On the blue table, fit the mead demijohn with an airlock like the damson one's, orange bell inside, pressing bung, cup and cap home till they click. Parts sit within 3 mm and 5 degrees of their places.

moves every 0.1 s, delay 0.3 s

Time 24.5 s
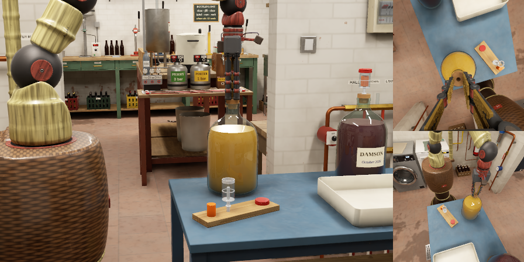C512 R528554649501600500488500401023e449434606

R499509498500500501540
R499501498500500501540
R499492498500500500540
R498477495500500499540
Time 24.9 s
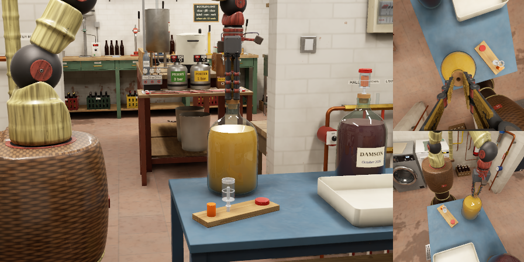C512 R528554649500600500488500401023e449434606

R493464489500500499540
R483469475500500497540
R475484461499500494540
R473501454499501490535
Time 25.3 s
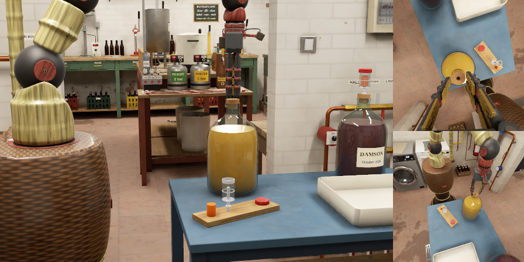C512 R529548648500600500488500401046e447432605

R475513453498501486500
R476522455497501484500
R478524458496501483500
R482522465496501484500
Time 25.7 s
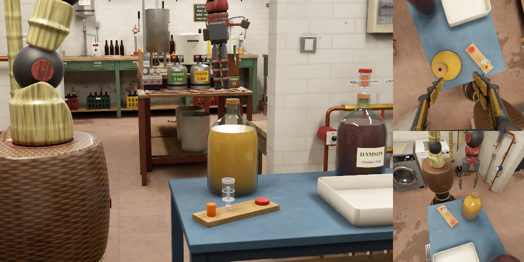C512 R518545631512599499487501401082e432424595

R485519471497500486500
R487518475498500487500
R489518477498501488500
R491517479498501490500
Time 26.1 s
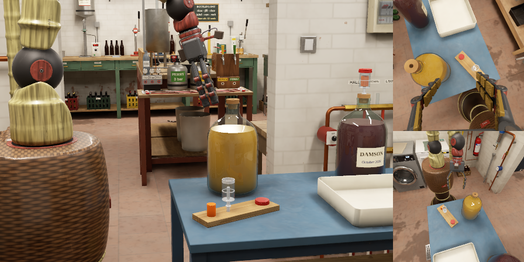C512 R510555615535593495486500401094e418419587

R492518481498501490500
R493519481498501489500
R494522481498500489500
R495525480498500488500
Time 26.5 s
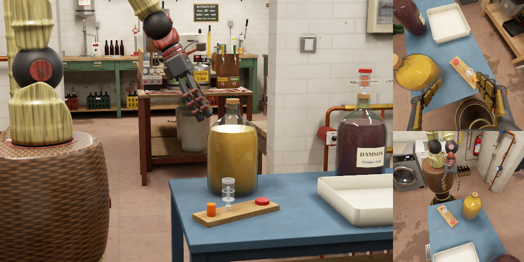C512 R506563606550586492485500401094e414420585

R497529479498501488500
R501537479498501486500
R505544481498501486500
R508544486499500488500
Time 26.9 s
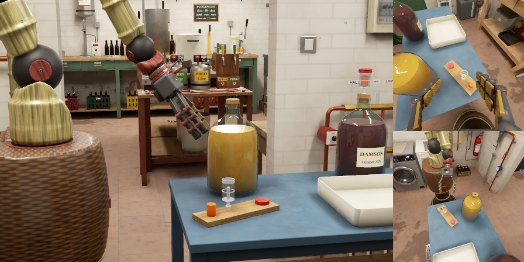C512 R503574598564577490485500401094e408432583

R510538492499500491500
R508529495
R506519497
R504508498
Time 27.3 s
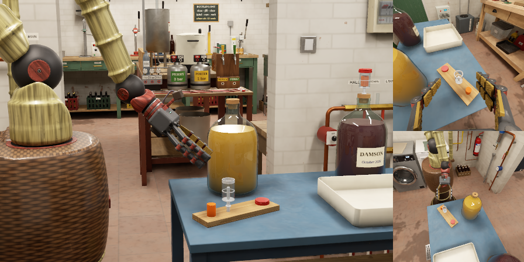C512 R506592591576564488484500401094e409453582

hold
hold
hold
R506508498500500499460e516505505
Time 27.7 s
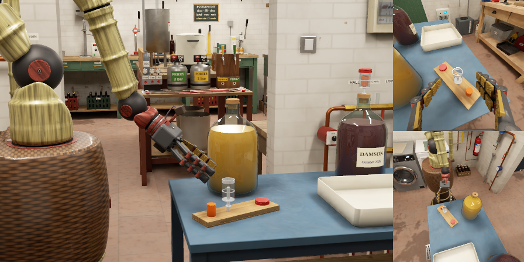C512 R509600590577562487484500401094e415462584

R513517498500500499460e531511509
R518525497500500500460e541515510
R520525497e543516510
R516520497e537514508
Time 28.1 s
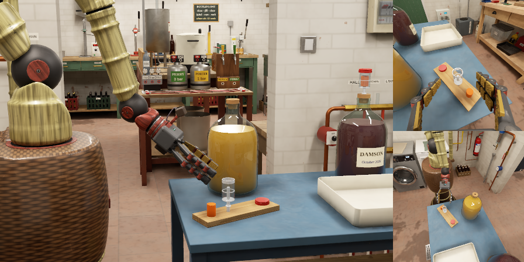C512 R510602590578562487484500401094e417463585

R511513497500500500460e528511505
R505507497500500500460e518507504
R502503498500500500460
R501499499500500499460
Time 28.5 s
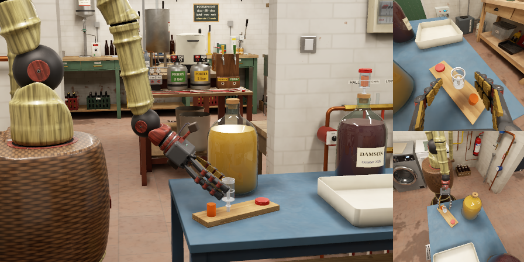C512 R518612590578562487484500401083e434469589

R500499499500500500464
hold
hold
hold
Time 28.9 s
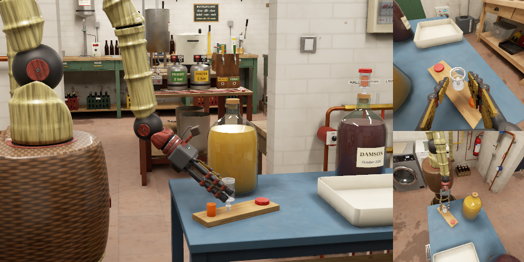C512 R520614589578562487484500401047e439471590

hold
hold
R499492499
R499484499
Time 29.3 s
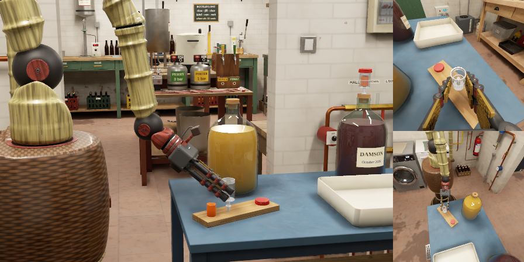C512 R520614589577562487484500401035e439471590

R500473499
R500464500
R500455501
R501448503
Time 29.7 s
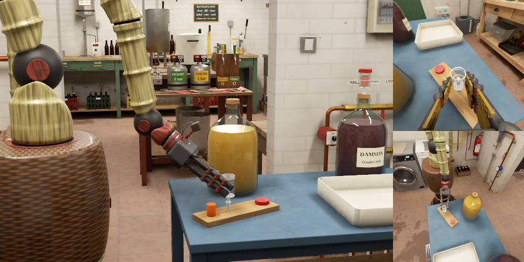C512 R519610589577562487484500401034e437469590

R502445505
R502445508
R503446512
R504448516500499500500
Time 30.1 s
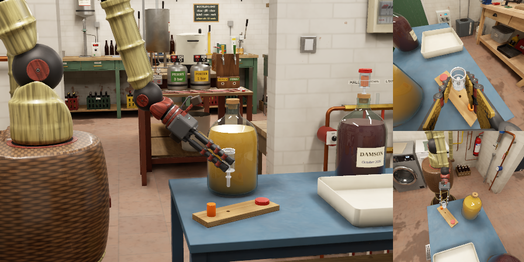C512 R520590590578562487484500401034e426455587

R505449521
R505450524500499499500
R505453529
R506457533500499500500
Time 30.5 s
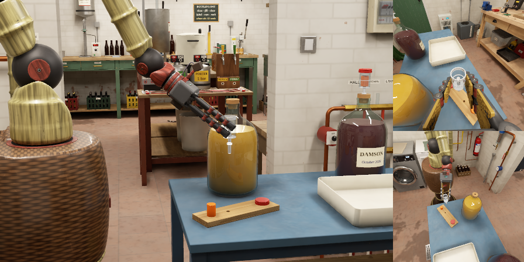C512 R521568596578562488485500401034e414440584

R507461537
R508465541
R508468544500499499500
R507470545
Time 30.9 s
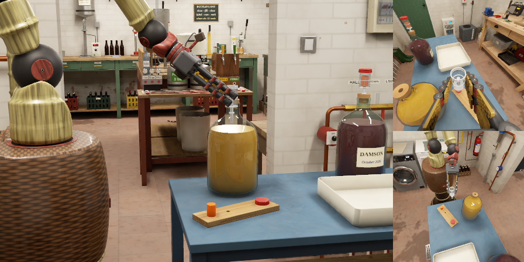C512 R523548609578562488486500401034e408430584

R507472545501499500500
R507475544501499500500
R507483541
R506491536
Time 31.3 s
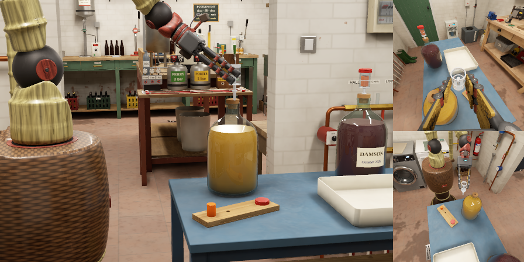C512 R526536629578562489486499401034e410425588

R504500525
R502506514
R500504504
R499500499
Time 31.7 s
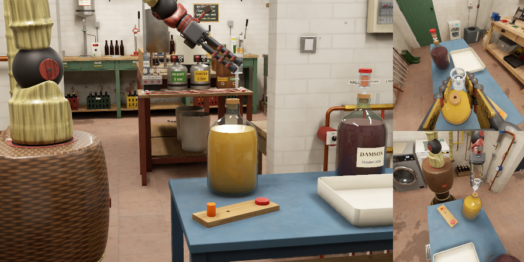C512 R529530646578562489486500401034e415425595

hold
R499498498500499500500
R500498499
hold
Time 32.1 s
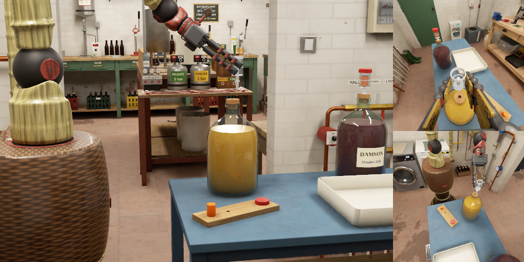C512 R529532649578562490487500401034e417426598

R499499499
R496503499
R493508499500500501500
R492510500
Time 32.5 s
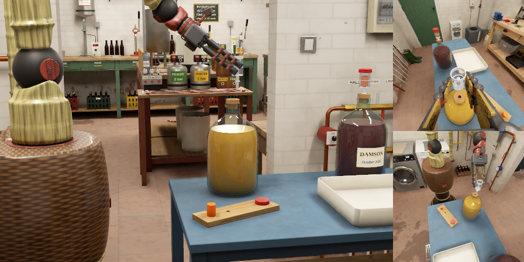C512 R529532649578562490488500401034e417426598

R493511500
R496510499
R498508498
R499506498
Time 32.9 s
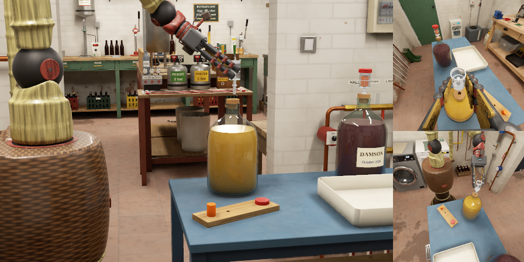C512 R527536649578562490488500401034e417426598

R499505498
R499504499
hold
hold
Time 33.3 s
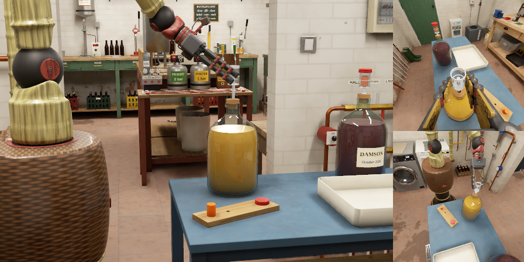C512 R526539649578562490488500401034e418427600

R500502498
R499500498500500501500
R499498498
R498497498
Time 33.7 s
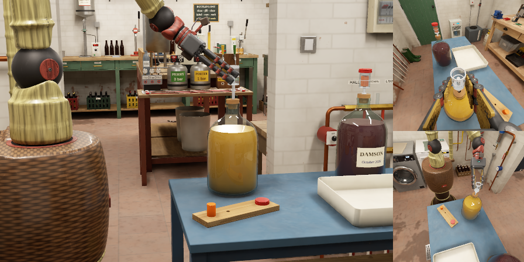C512 R526539649578562490488499401034e419428600

hold
hold
hold
hold
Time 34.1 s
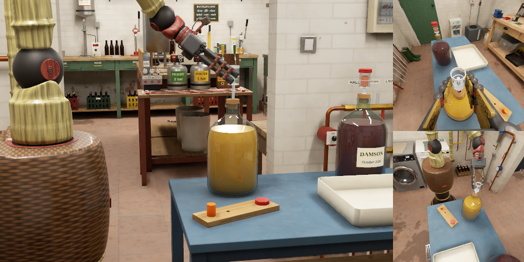C512 R526539649577563490488499401034e418427600

R500499498
R499500498
R499502498
R499504499
hold
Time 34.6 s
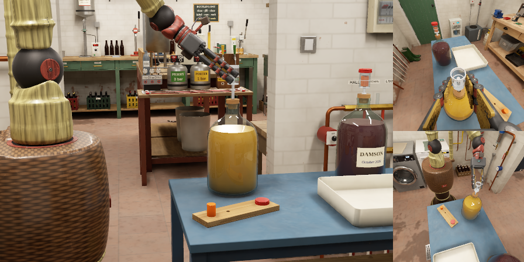C512 R526539649577563490488499401034e418427600

hold
hold
hold
R499503498
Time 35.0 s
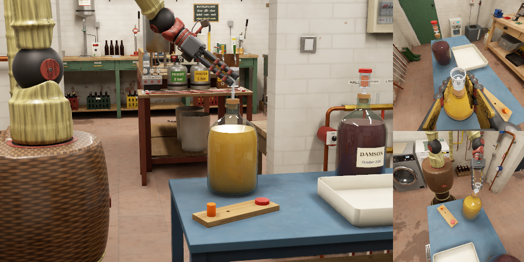C512 R526541649577563490488499401034e419428601

R499508498
R499511499
R499510499
R499510498
R500509498501500501500
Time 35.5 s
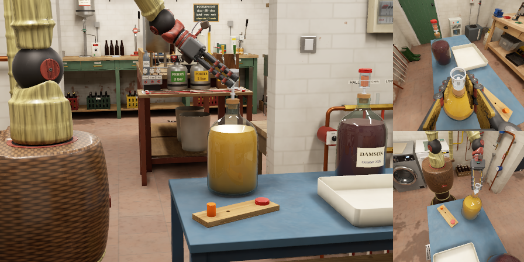C512 R526543649577563490488499401034e420429601

R500515498
R500519498500500503500
R501519498
hold
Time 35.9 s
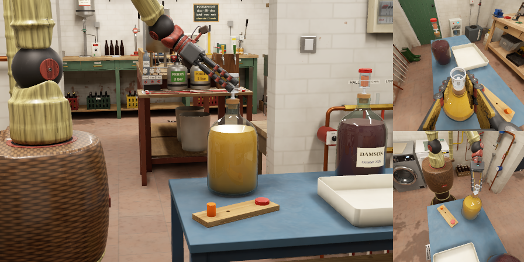C512 R526546649578562490487500401034e421430603

hold
R501512498
R501506498500500503500
R500502498500500502500
